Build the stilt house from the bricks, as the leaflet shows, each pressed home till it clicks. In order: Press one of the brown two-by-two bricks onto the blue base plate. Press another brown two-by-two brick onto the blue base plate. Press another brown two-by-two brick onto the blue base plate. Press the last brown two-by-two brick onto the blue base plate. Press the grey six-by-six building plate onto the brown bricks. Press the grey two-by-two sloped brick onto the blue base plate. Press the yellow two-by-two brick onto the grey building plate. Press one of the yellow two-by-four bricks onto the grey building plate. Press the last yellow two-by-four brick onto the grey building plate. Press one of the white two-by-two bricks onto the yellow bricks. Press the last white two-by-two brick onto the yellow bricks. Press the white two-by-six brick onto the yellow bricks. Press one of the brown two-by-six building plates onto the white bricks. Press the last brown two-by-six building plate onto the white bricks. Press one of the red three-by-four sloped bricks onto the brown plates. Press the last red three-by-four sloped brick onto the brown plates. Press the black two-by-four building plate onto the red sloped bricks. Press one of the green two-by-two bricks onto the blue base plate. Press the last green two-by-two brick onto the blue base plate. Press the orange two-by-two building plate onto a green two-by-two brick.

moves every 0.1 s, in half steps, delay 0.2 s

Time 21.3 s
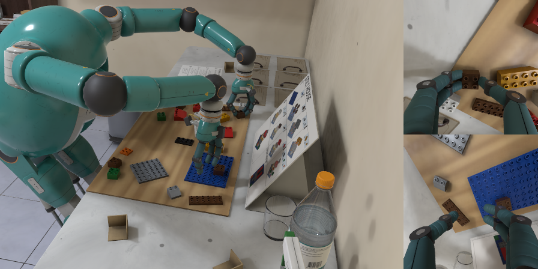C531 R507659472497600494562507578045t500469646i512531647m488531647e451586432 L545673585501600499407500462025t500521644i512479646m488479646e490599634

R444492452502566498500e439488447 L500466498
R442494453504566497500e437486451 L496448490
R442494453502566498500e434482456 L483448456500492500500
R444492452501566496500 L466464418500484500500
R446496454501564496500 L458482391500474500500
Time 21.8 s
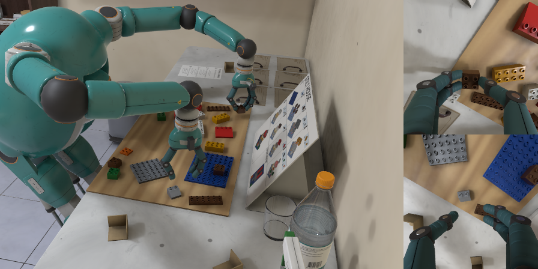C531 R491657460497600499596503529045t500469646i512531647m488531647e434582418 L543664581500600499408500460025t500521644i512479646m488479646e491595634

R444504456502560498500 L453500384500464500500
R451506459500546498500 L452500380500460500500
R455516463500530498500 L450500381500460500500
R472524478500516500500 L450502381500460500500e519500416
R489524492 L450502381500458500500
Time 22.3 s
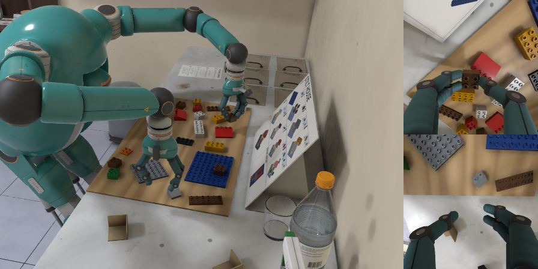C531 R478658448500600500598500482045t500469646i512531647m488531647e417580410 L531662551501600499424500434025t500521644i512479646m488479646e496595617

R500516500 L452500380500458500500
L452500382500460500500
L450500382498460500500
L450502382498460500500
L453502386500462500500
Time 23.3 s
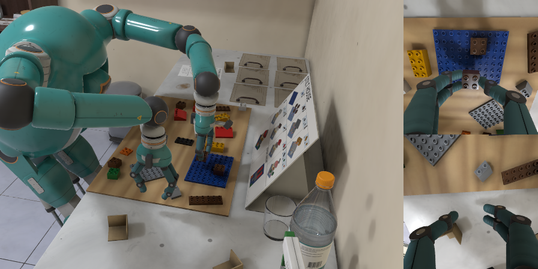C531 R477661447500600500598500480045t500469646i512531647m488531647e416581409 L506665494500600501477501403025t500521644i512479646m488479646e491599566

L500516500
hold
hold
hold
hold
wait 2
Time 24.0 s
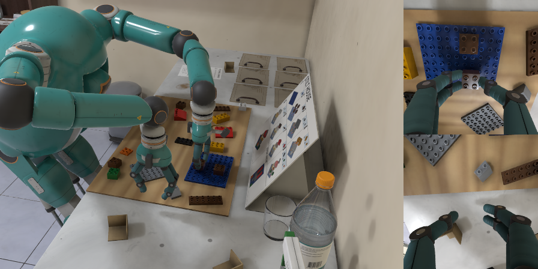C531 R477661447500600500598500480045t500469646i512531647m488531647e416581409 L506669492500600500477500403025t500521644i512479646m488479646e490601565

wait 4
Rt500498501i500502501m500502501
Rt500487503i500512503m500512503
Rt500473504i500528503m500523503
Rt500462500i500533501m500536500
Rt500471498i500531497m500533497
Rt500483496i500520496 L498500500
Rt500490497i500510497
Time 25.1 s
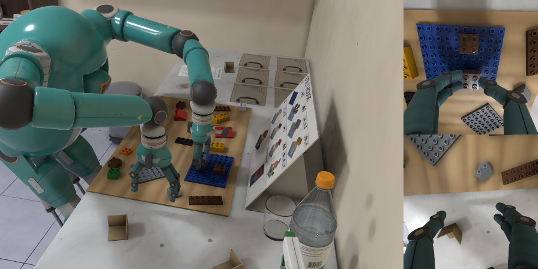C531 R477661447500600500598500480114t500433648i512564649m488564649e416581409 L506669492500600500477500403025t500521644i512479646m488479646e490601565

Rt500494498 L500500500
Rt500497499
Rt500509500i500492500m500492500 L500502502
Rt500513500i500488500m500488500 L501504506502498500500
Ri500489500 L501506508
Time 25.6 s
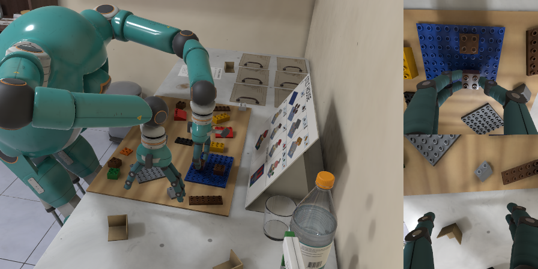C531 R477661447500600500598500480126t500426646i512572647m488572647e416581409 L506669492500600500477500403025t500521644i512479646m488479646e491601565

Rt500509499i500489499m500490499 L501506506
Rt500507500i500489500m500490500 L500506502
Rt500506500i500489500m500489500 L502506500
Rt500506500i500488500m500489500 L500506500
Rt500507500i500488497m500489499 L497504505
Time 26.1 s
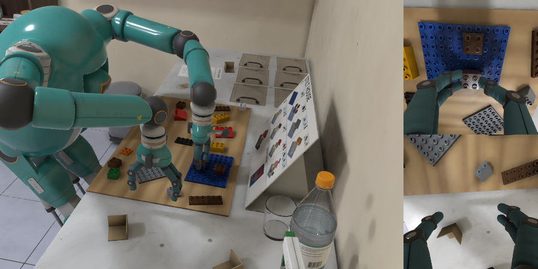C531 R477661447500600500598500480094t500442646i512553647m488554647e416581409 L506670493500600500478500402025t500521644i512479646m488479646e491602566

Rt500507500i500488492m500489494 L494502503
Rt500508500i500490490m500488489 L495500497
Rt500508498i500496493m500495493 L499500494
Rt500509494i500497494m500496493 L504502497
Rt500509491m500498496 L505504503
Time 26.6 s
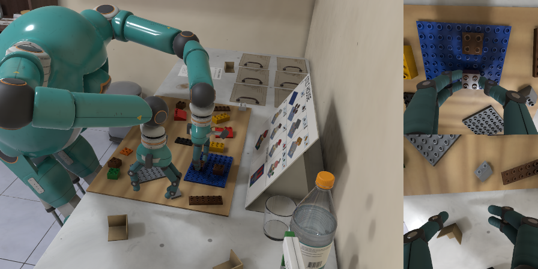C531 R477661447500600500598500480065t500454645i512536637m488537638e416581409 L505671493500600501478501402025t500521644i512479646m488479646e491602565

Rt500506493 L503510504
Rt500504493 L500516502
Rt500503495 L500522502
Rt500504501i500497499m500497499 L500522502
Rt500499502i500500499m500500499
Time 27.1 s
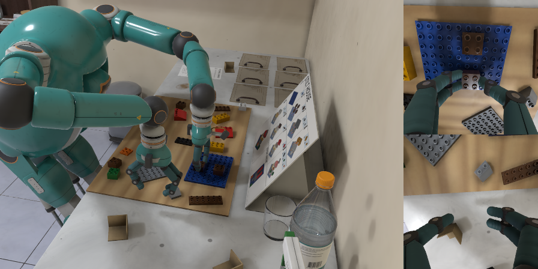C531 R476661448500600500598500480054t500463634i512535634m488534634e416581409 L506672493500600500478500402025t500521644i512479646m488479646e490603565

Rt500501500i500499500m500499500
Rt500500497i500501500m500501500
hold
Rm500501500
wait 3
R504500497 L500508502t500486495i500512496m500512496
L500500502t500499500i500501500m500501500
L500500502t500501500i500499500m500499500
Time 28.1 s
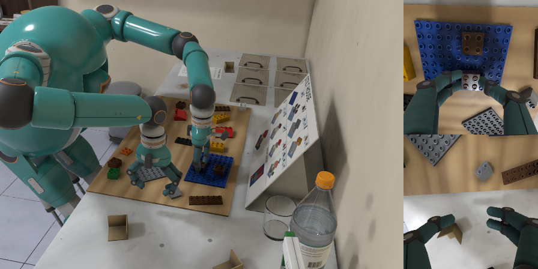C531 R477661447500600500598500480052t500465633i512534634m488534634e416581409 L506672493500600500478500402025t500521644i512479646m488479646e491603565

L500496502t500502500i500497500m500497500
L500482502t500503500i500496500m500496500
L496466499500498500500t500508500i500492500m500492500
L465458500500486500500t500510500i500491500m500491500
L433462501500470500500
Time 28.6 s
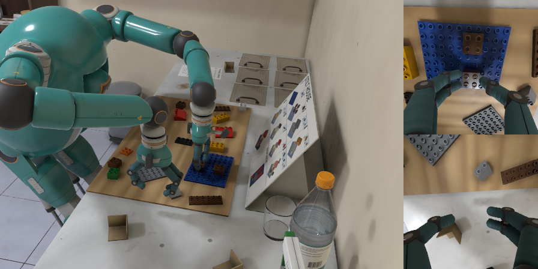C531 R477661447500600500598500480052t500465633i512534634m488534634e416581409 L505668494500600501478501402035t500526645i512474646m488474646e491601566

L411476502500454500500
L403490502500442500500i500498500
L401496502500436500500t500501501e500490498
L401498502500434500500e496490490
L401498502500432500500
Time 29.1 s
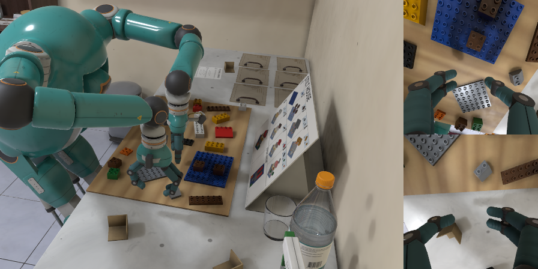C531 R477661447500600500598500480052t500465633i512534634m488534634e416581409 L483662494500600500521500402050t500534645i512467646m488467646e492597568

L401498502498432500500
L401498502498434500500
L401498502500434500500
L403498502500436502500
L409502503500442502500
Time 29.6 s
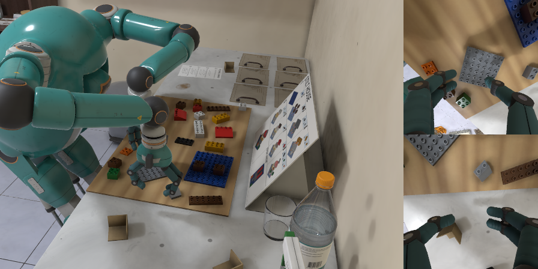C531 R477661447500600500598500480052t500465633i512534634m488534634e416581409 L456662495501600500573499432051t500535646i512467646m488467646e489596562

L421512503500460500500
L439522502500476500500
L465524500
L488524500
hold
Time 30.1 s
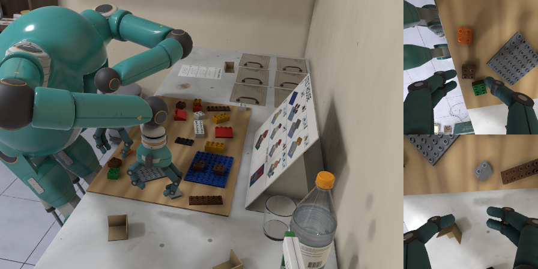C531 R477661447500600500598500480052t500465633i512534634m488534634e416581409 L438666496500600500591500458051t500535646i512467646m488467646e484599554

L500506500
hold
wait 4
L503520504500498500500t500491500i500508501m500508501
L503536506t500488500i500511501m500511501
L503532504500498502500t500487499i500512500m500512500
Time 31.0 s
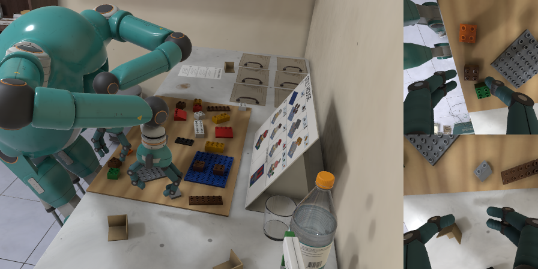C531 R477661447500600500598500480052t500465633i512534634m488534634e416581409 L438668496500600500591500458051t500535646i512467646m488467646e484601554

L500516500t500498499i500501499m500501499
L500508500t500491497i500507498m500507498
Lt500481493i500515495m500515495
Lt500470487i500524492m500524492
Lt500471486
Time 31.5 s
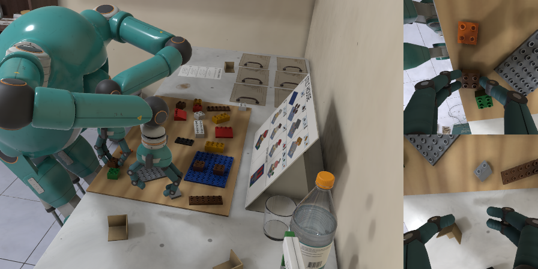C531 R477661447500600500598500480052t500465633i512534634m488534634e416581409 L438674497499600500591501460028t500522645i512477646m488477646e484604554

hold
L500498500i500523491m500523491
L500494500
L502488500t500473487
L508470501
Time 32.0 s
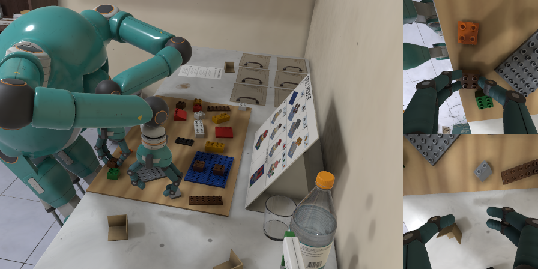C531 R477661447500600500598500480052t500465633i512534634m488534634e416581409 L438673497499600500591501460025t500520644i512478646m488478646e484603555

L523456502
L560462506500498500500
L597478512500494500500
L618488513500492500500
L624494514502492500500e528486558
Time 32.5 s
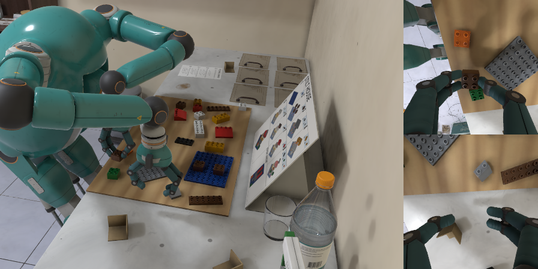C531 R477661447500600500598500480052t500465633i512534634m488534634e416581409 L447665497499600500592501461025t500520644i512478646m488478646e489598562

L624498514502492500500
L626498514500492498500
R500500500 L624496516500490498500
L624496516500490498500
L624496514500492500500
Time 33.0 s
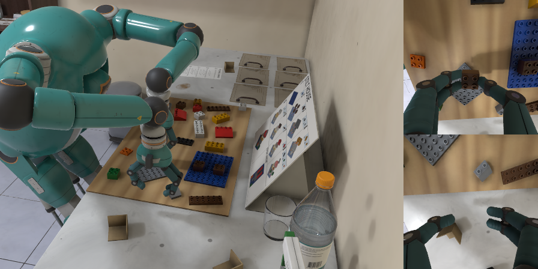C531 R477661447500600500598500480052t500465633i512534634m488534634e416582409 L480664501499600500595501468025t500520644i512478646m488478646e495597575

L622498513502492500500
L618498513502492498500
L609502512500492498500
L589514512
L564526508
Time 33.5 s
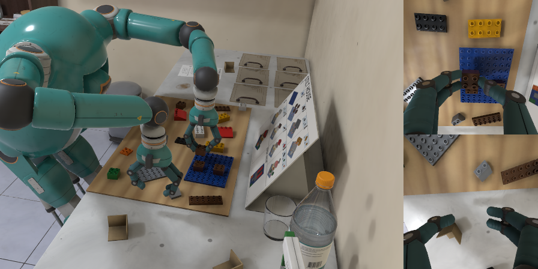C531 R477661447500600500598500480052t500465633i512534634m488534634e416582409 L513663504500600500597501476025t500520644i512478646m488478646e495597576

L533530503
L512524500
L502514500
hold
L498502500
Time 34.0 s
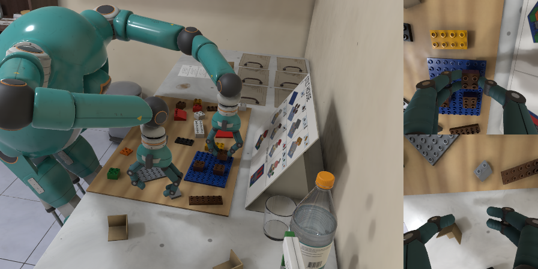C531 R477661447500600500598500480052t500465633i512534634m488534634e416582409 L525669506500600500597500477025t500520644i512478646m488478646e494601573

L498500500500498500500
L500500500
hold
hold
hold
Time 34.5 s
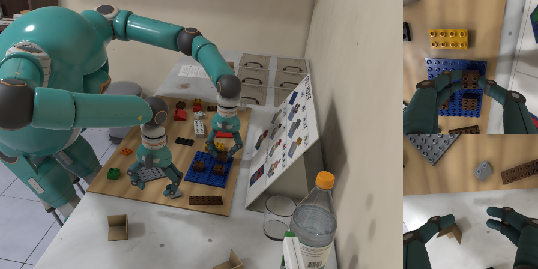C531 R477661447500600500598500480052t500465633i512534634m488534634e416582409 L525669506500600500597500478025t500520644i512478646m488478646e494601573

L502502502500500502500
L502504502501502504500
L502506502
L502506500500500502500
L502506502
L500506502
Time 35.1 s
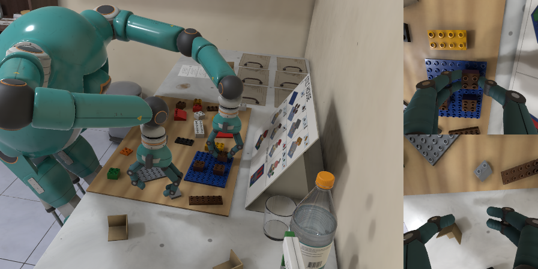C531 R477661447500600500598500480052t500465633i512534634m488534634e416582409 L525670506498600500597502477025t500520644i512478646m488478646e493602572

L498504500
L495502497
L499502494
L503502495
L502502502
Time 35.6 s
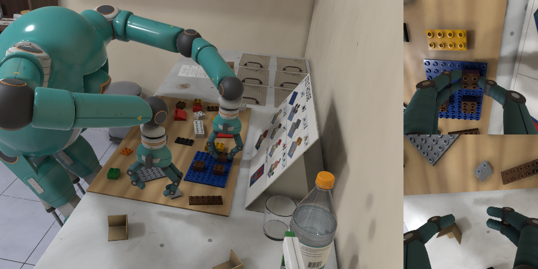C531 R477661447500600500598500480052t500465633i512534634m488534634e416582409 L525670506498600500597502477025t500520644i512478646m488478646e493602572

L499504504
L499510504
L498516502
L500522502500500500500
L500526502
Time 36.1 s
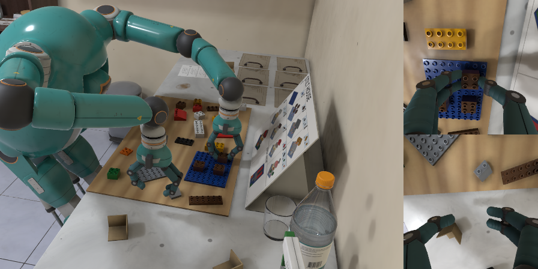C531 R477661447500600500598500480052t500465633i512534634m488534634e416582409 L525671506498600500597502477025t500520644i512478646m488478646e493603572

L498522502
hold
hold
R499502516500496500500e507496503 L500510502t500486495i500512497m500512497
R492506538500492500500e513492506 L500500502t500501500i500501500m500501500
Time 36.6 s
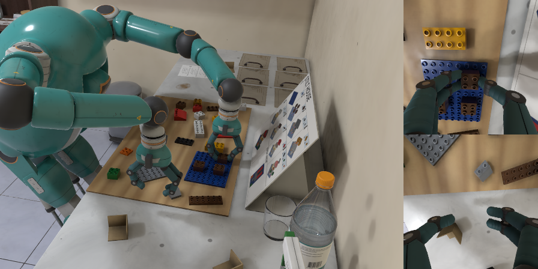C531 R477661447500600500598500480052t500465633i512534634m488534634e416582409 L525672506498600499597501477025t500520644i512478646m488478646e493603572

R486508563500478500500e528498512 L500500502t500501500i500499500m500499500
R481510584500462500500 L500496502t500502500i500498500m500498500
R478512603500450500500 L500478500t500503500i500496500m500496500
R475516609500444500500 L499460504t500508500i500492500m500492500
R475516607500446500500 L485452535t500511500i500491500m500491500
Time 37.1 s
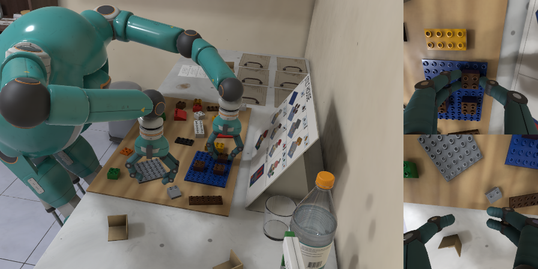C531 R473664466500600500600500506052t500465633i512534634m488534634e425582413 L525670506498600500597502477031t500524644i512475646m488475646e494602573

R476516599500452500500 L471458572500502500500t500509501
R481522582502464500500 L460472602500506500500
R485528559502478500500 L452490615500506500500
R491528532500490500500 L449500622500506500500
R498524511e514508510 L449500622500508500500t500501500e489482630
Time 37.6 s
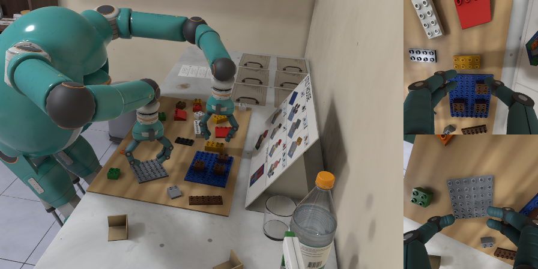C531 R467669489500600500590500543052t500465633i512534634m488534634e441589422 L517661526499600500597501474051t500534645i512467646m488467646e498596598

R500514500 L447500624500508502500
L447500624500508502500
L447502624502508502500
L449500624502508500500
L449500624502508500500
